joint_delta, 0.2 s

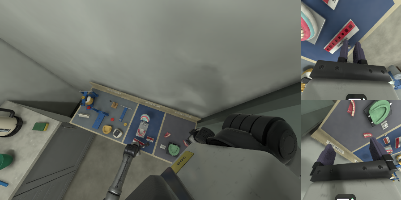R joints -65 10 0 140 4 -74 8, 20 -260 223, 0 0 -100, 0 100 0, 94. L joints 1 24 -61 91 23 -66 -67, 209 89 36, -9 -15 -99, -85 53 0, 17. Torso joints 688. Base. Camera 202 -36 961, 27 -23 -94, -65 -76 0

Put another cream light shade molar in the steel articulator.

L497495509490497508515500 B500500500
